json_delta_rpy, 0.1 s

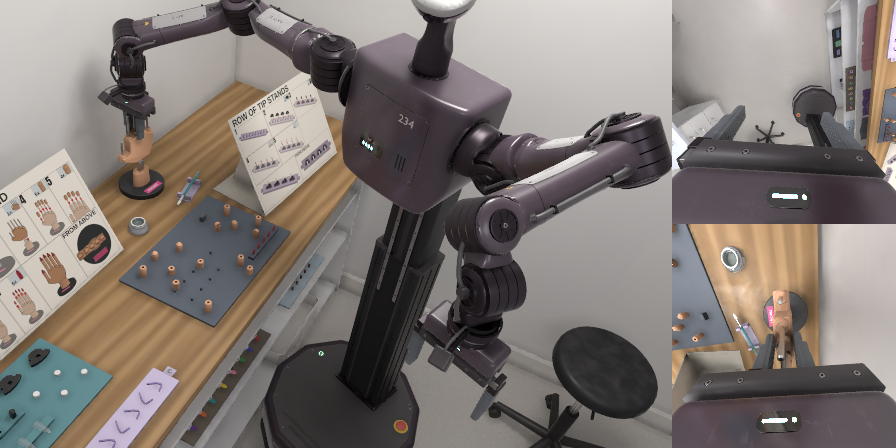R 285 -704 1039, 0 0 -100, 27 -96 0, 25. L 473 410 1325, 0 0 -100, 0 -100 0, 110. Base. Camera 1032 569 2064, -60 -44 -66, -69 71 15

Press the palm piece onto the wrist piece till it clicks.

{"right": {"position": {"x": -0.1, "y": -0.4, "z": -3.4}, "grip": 0.00}}
